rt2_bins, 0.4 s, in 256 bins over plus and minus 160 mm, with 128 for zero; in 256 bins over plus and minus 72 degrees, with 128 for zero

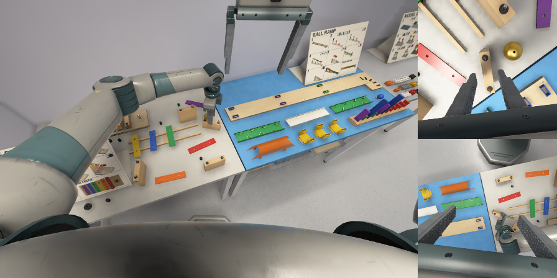R 511 -109 1268, 0 0 -100, 0 100 0, 128. L 662 -1 866, 0 0 -100, 98 -21 0, 44. Base. Head 1 58. Camera 125 1 1540, 52 1 -85, 2 -100 0

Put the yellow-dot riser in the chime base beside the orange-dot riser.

0 128 128 128 128 128 128 0 128 128 112 128 128 128 167 128 128 128 128 128
